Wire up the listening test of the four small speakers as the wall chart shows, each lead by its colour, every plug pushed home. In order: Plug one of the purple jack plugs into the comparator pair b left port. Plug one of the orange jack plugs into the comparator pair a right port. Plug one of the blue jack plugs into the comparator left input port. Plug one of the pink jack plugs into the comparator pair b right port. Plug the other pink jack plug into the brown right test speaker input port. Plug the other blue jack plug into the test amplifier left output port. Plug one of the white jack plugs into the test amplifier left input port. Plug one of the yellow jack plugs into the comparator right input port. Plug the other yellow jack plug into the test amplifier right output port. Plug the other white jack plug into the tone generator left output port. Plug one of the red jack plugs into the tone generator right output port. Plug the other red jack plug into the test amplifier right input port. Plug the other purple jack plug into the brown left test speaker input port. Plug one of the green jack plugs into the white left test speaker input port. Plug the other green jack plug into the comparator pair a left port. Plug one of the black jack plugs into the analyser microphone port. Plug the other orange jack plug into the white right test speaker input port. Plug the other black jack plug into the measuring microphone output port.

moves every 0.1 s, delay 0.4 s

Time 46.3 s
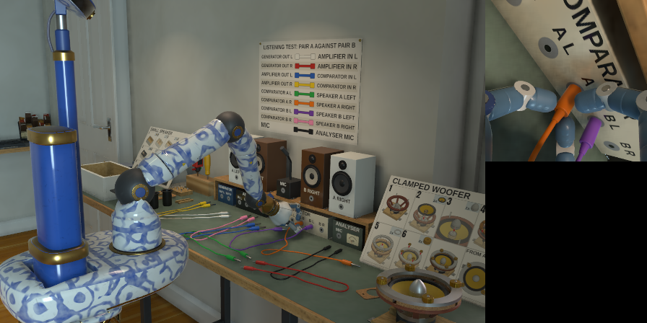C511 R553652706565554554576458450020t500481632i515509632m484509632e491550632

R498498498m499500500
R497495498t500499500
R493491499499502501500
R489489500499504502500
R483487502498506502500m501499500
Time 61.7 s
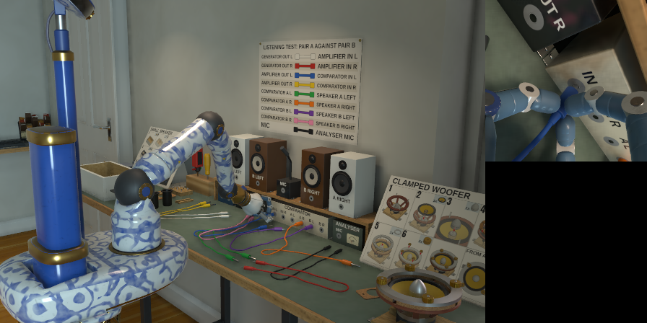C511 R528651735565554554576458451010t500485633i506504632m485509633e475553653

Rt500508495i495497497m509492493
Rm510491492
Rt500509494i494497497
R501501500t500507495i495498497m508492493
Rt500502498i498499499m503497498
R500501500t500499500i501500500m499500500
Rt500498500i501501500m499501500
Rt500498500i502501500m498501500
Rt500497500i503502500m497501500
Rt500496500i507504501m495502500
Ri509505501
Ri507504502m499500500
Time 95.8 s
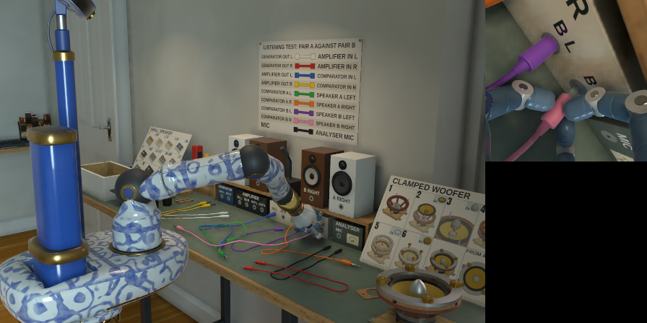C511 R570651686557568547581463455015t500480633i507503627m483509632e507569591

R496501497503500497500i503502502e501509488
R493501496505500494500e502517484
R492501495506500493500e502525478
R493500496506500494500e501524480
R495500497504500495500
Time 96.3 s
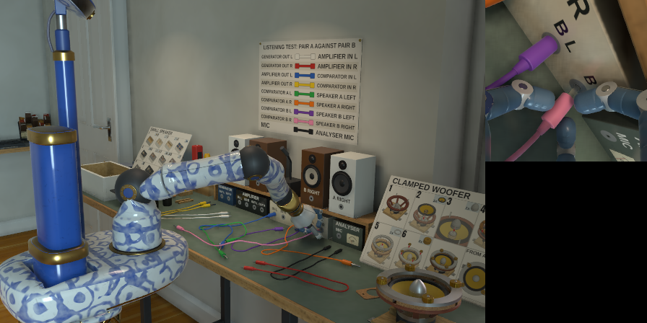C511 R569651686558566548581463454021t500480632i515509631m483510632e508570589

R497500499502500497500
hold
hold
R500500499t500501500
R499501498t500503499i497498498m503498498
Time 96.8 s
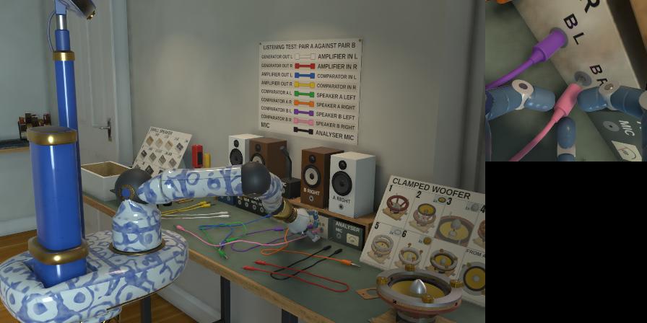C511 R566652684564556553577459451023t500480632i517510632m483510632e508580580

R499502498501500499500t500501500i500499500m500500501
Ri499500500
R500500499m499500501
hold
Rt500505500i496498500m505497499
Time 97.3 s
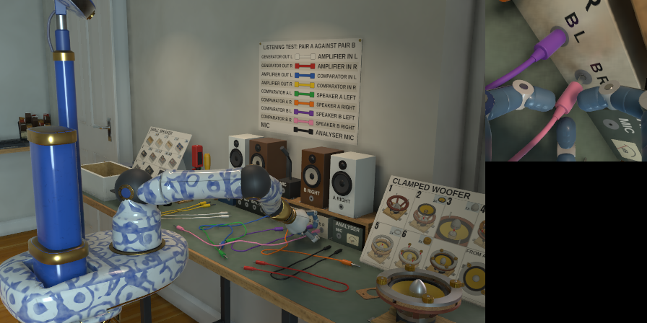C511 R566652683564555553576458451022t500481632i517510632m484510632e508581579

Rm505498500
Ri496497500m504498500
Rt500504500i496497500m504498500
Rt500504500i496497500m504497500
Rt500499500i496498500m504497500
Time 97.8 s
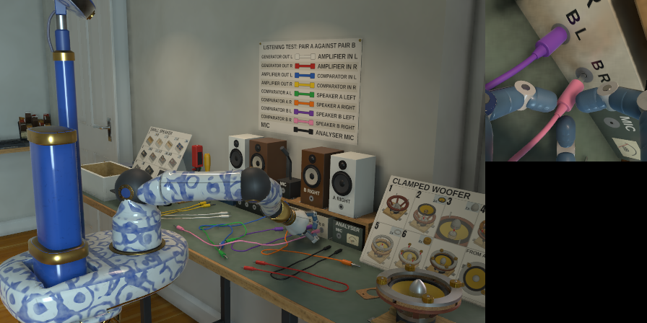C511 R566652683565554554576458450017t500484632i514509632m485508632e508582578

R500500500t500503498i496498497m505497497
Rt500510492i487493489m514492488
Rt500517487i480489480m521489479
Rt500518486i479488479m523488475
Ri484491486m521487479
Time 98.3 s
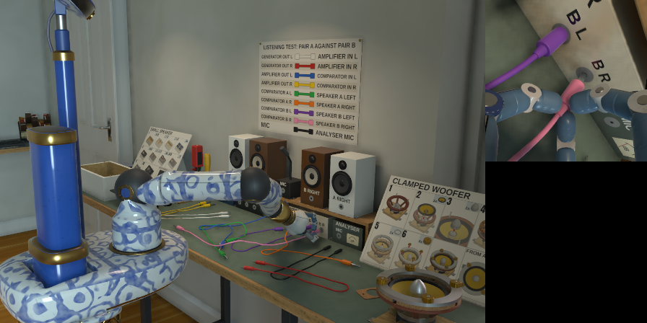C511 R566652682565554554576458450009t500486633i510506633m489506634e508582578

R501498501
R502498501t500517487
R503498502m522487478
R504498504
R506498505i484491486m522486478
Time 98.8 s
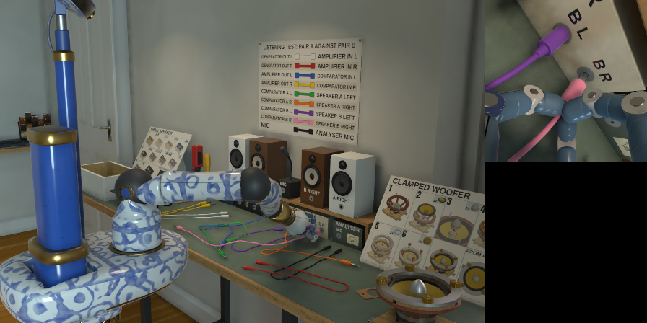C511 R565652682565554554576458450001t500489631i504502627m491506632e508582578

R507498506
R509499507
R510499508
R509499507
R508499506
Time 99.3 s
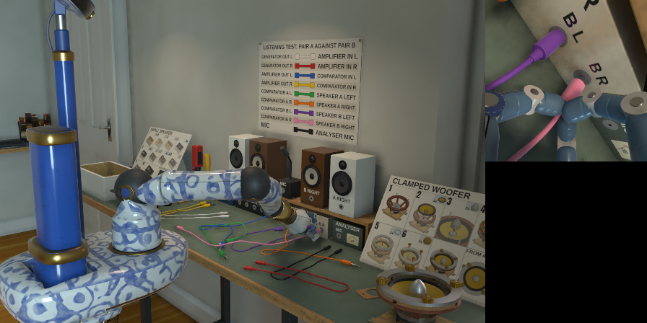C511 R566652683565554554576458450001t500489632i504502627m491506632e508582579

R509499507
R509499507
hold
hold
R505499504e500497503
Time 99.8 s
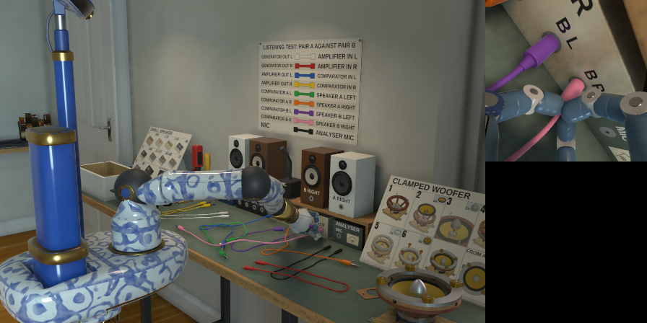C511 R568652685565555553576458450001t500489632i504502627m491505632e508582581

R502499501t500518487
R501499501t500513491i490495492m517491485
R501500501t500501497i503502501m504498495
Rt500493501i512507505m494504500
Rt500491501i514508505m492505500
Rt500491501i511507504m491505501
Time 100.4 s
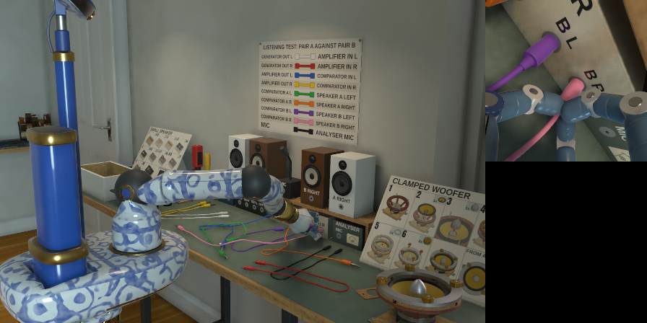C511 R568652685565554554576458451001t500489632i504502627m491505632e508581581

Rt500496500m495503501
Ri501501501m499501501
hold
R499499499t500500501
R498499499
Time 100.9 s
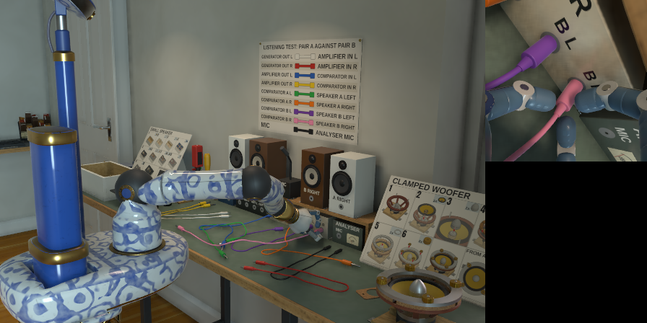C511 R569652685565554554576458450022t500480632i516509632m484510632e508582581

R499496499
R499491499
R495484496499500501500
R489479493498500502500t500501500e495470496
R481474489497499504500
R474471485495499506500
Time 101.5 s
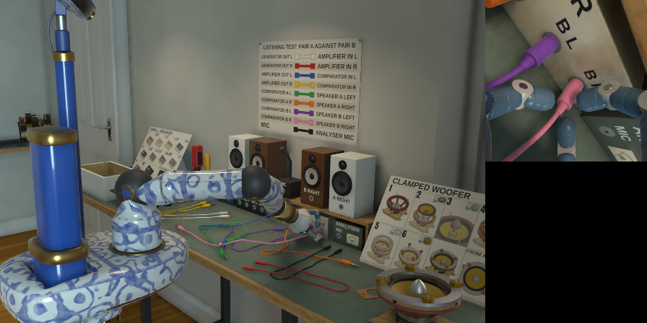C511 R568651685565554554576458450023t500480633i516510633m483510633e508581581

R468470480494500507500e480444493
R463470478493500508500
R461471477492500509500
R460471476492500510500e461439501
R460471477492500510500e454440504
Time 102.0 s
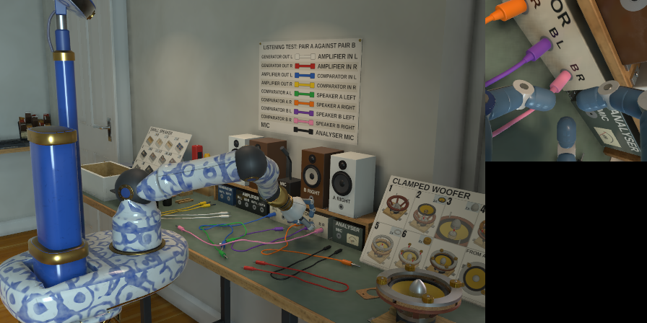C511 R560639680562560552578460453022t500481633i516510633m483510633e504565577

R460471477492500510500e450446504
R461470477492500509500e450456499
R462471478493500509500e457470490
R465475481494500509500e469485482
R470479484494500508500e480496479
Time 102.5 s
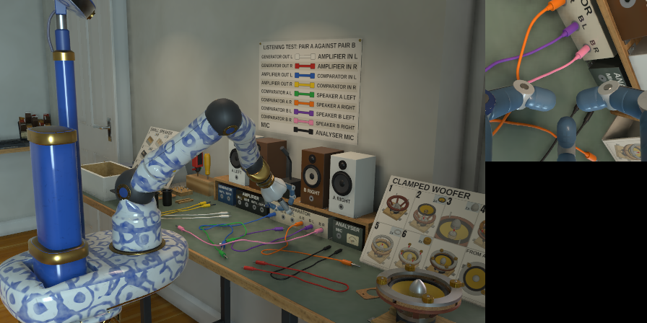C511 R539623667552574543584466457022t500481633i516509633m483510633e486533575

R479485488495499506500e489501483
R487490493497499504500e495502488
R494495497e499501494
R498498499e501501497
hold
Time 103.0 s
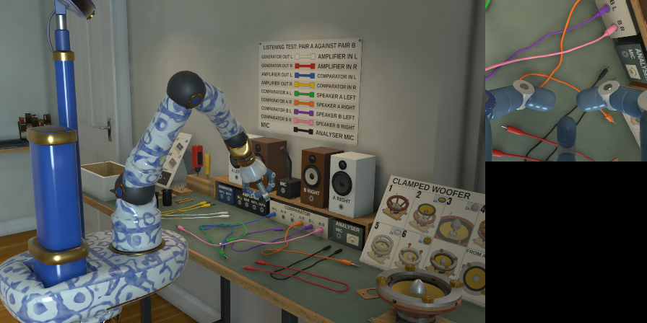C511 R519609656540585533588474460022t500481633i516509633m483510633e465518569

hold
hold
R502496502501500498500
R506486506502499494500
R509472512504497489500
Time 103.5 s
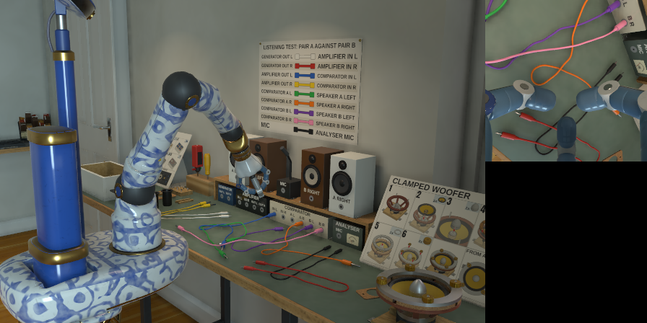C511 R515607654537588531589476462022t500481633i516509633m483510633e463519566

R510459519505495483500
R508449528506492478500
R500445538505488475500
R489448548503483474500e458480530
R475460558500478476500e456481541
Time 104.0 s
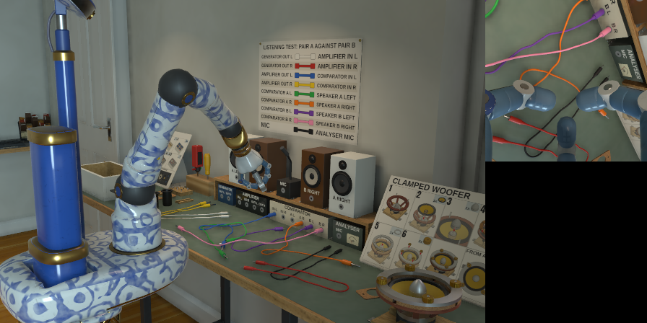C511 R518600656544583535588469463022t500481633i516509633m483510633e459517566

R461482565496474481500e461485549
R451510566491471487500e469491555
R443540560486469494500e479497559
R438562551483467501500e490503560
R438571540481467507500e501508558
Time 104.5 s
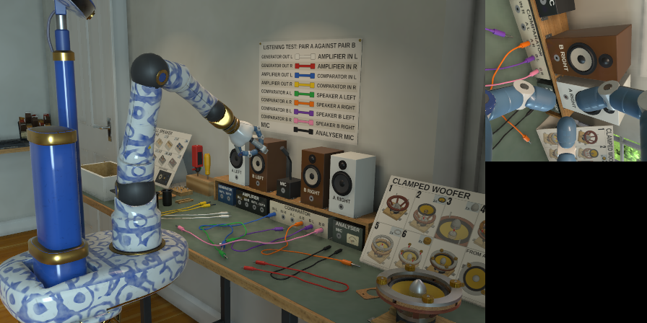C511 R515573680562557554574436482022t500481633i516509633m483510633e439507580

R440574528480468511500e511513555
R443571514480470514500e519516549
R449563502481474516500e524517540
R456552493483479517500e526517533
R465540489486484515500e524516524
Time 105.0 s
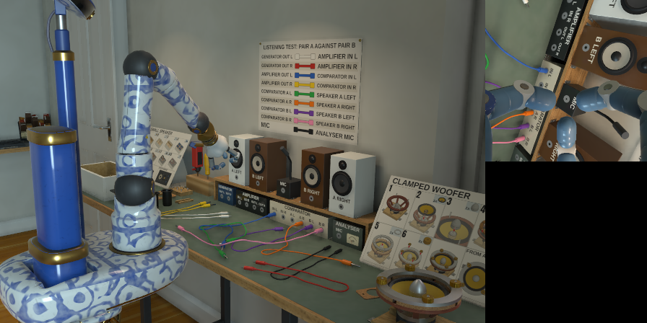C511 R483596710531569566563433540022t500481633i516510633m484510633e430506611

R474527489489488512500e521513517
R483516492493492509500e515509510
R492507495497496505500
R498502498
hold
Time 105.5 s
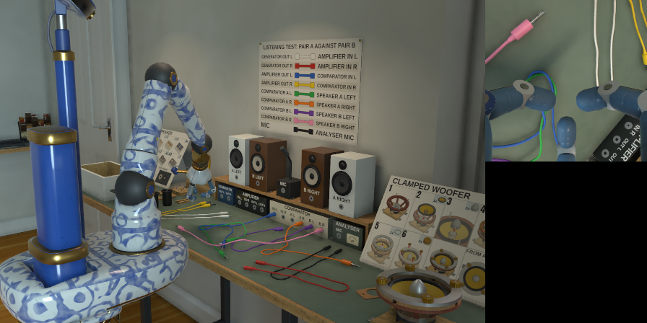C511 R456628711485589543549469581022t500481633i516510633m484510633e441514632

hold
R500501499t500499500i501500500
R499503497501500501500
R499506494503500502500
R499508491505500503500
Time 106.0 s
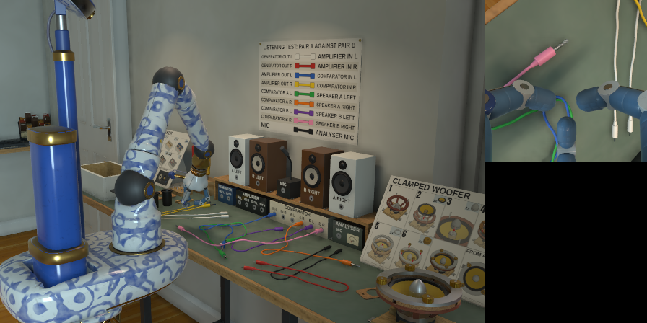C511 R451633708475590536545478586022t500481633i516510633m484510633e445517634

R498510490506500504500
R497512489506499504500
R497512490505499504500
R497512491505500504500
R497511494504500503500
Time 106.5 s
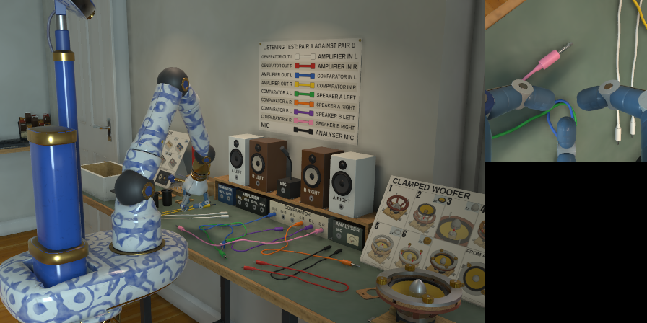C511 R451636705472587541546475585023t500480633i517510633m484510633e449517633

R498508497503500502500
R498506499502500502500
R498504500
hold
hold
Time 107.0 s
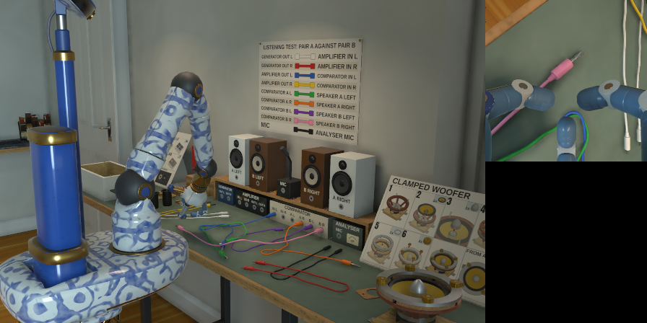C511 R449642701466581548547471583023t500480633i517510633m484510633e459520631

R500500500
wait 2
R499501502
R497503505
R494506509
R492508512e507509508
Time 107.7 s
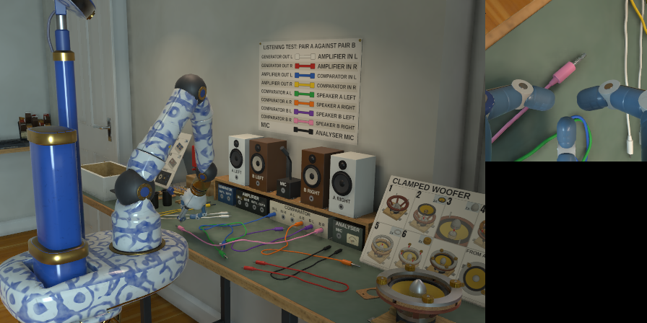C511 R448643701465580549548470583023t500480633i517510633m484510633e462522632

R490510514
R491512513
R492511511500500499500
R494509508
R497507504
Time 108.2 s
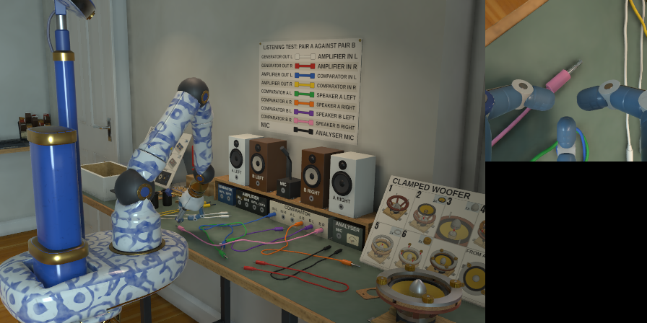C511 R445647706465580549548470583023t500480633i517510633m484510633e463525634

R500504502
hold
R500500500
hold
hold
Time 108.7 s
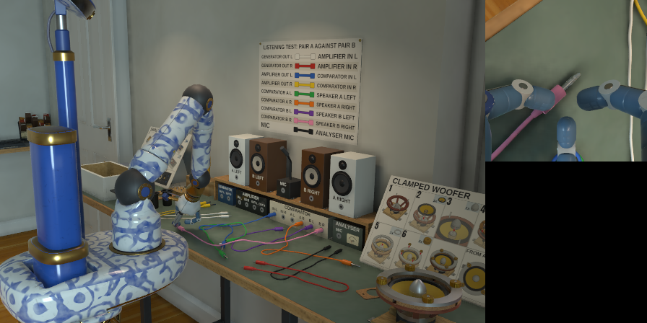C511 R442652710466580549547470583023t500480633i517510633m484510633e466530640

R500502500
R500504500
R500507500
R500509500
R500508500501500501500
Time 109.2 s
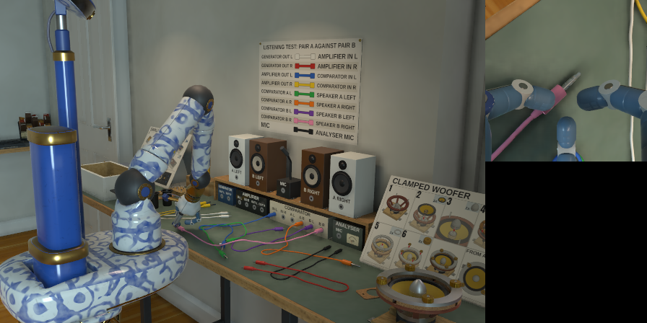C511 R442652711466580549548470583023t500480633i517510633m484510633e467531640

R500506500
R499505499
R499503500
R500501500
hold
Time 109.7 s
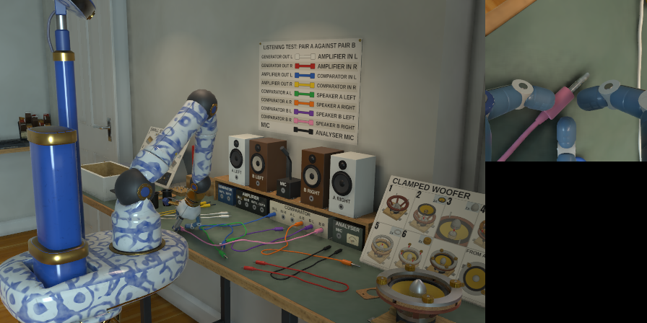C511 R442656711465580550548470582023t500480633i517510633m484510633e469534641

hold
hold
R500501500
R500501500499499499500t500503500i497499500m503498500
Rt500505500i495498500m505497500
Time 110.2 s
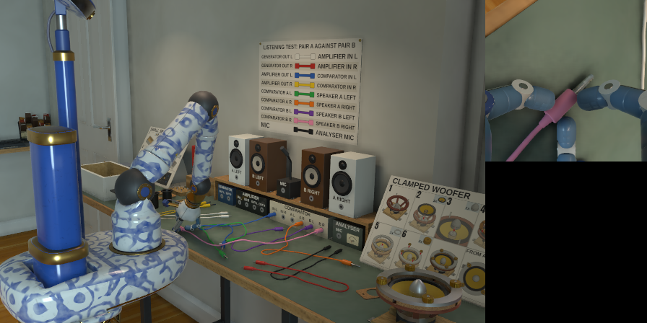C511 R442657711465580550548470582023t500480633i517510633m484510633e470535642

R501501500500500500500t500505500
Rt500505500i495497500m505497500
R500500501t500500499i499499500m501499499
Rt500501498i497498498m503497497
Rt500503497i495497496m505496495
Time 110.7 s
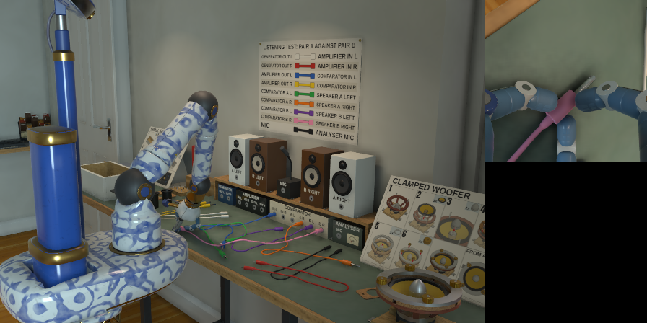C511 R442658710465580548547470583017t500484633i514508633m486509633e470535642

hold
Ri497498498m504496497
Rt500502499i500500501m503497498
hold
hold
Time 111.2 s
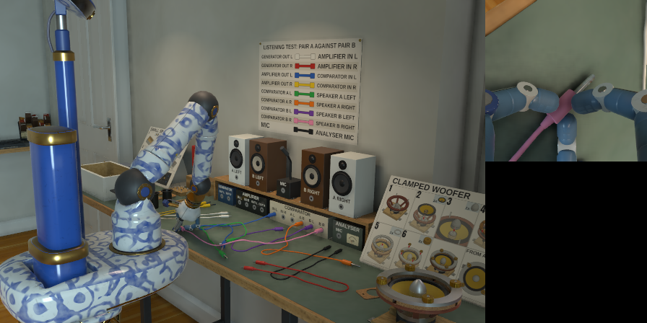C511 R442658711465580549547470583013t500484632i512507631m488508633e470535642

R500497500t500504498i500500501m504495497
R501494499i499500500m505495496
R503488498500501500500i498499500
R506483497500503500500t500505497
R511477496500505500500m505494496
R516472495500506500500
R520467492501508500500m505493495
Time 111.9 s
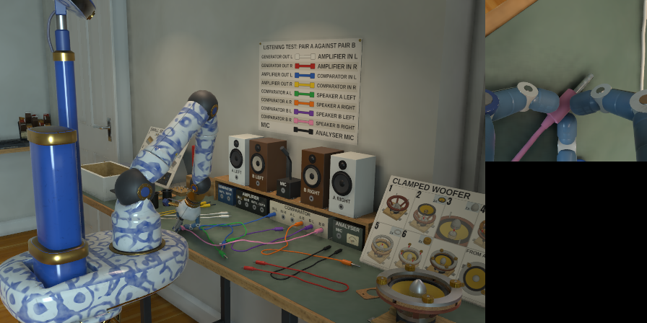C511 R442656710465580549547470583012t500484633i511506631m488508633e470534641

R523463491501510500500i498499499m506493495
R527461490500511501500t500506496m507492494
R529461489500512501500i498499499
R530461489501512500500
R531461488501512500500
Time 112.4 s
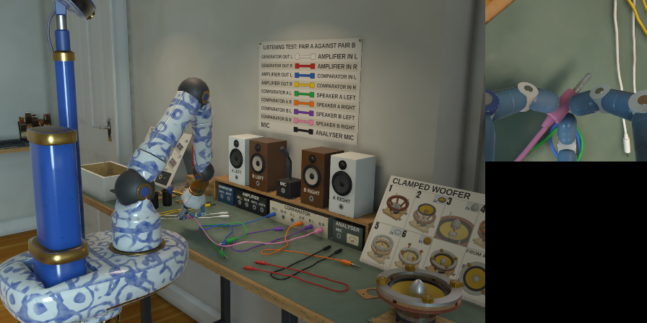C511 R449643708470580553555469577012t500484633i510506632m488508633e463523632

R531463487500512500500t500506496m506492494
R532466485500512500500
R533469482501512500500
R534472479501512500500
R535476477500512500500i500499500
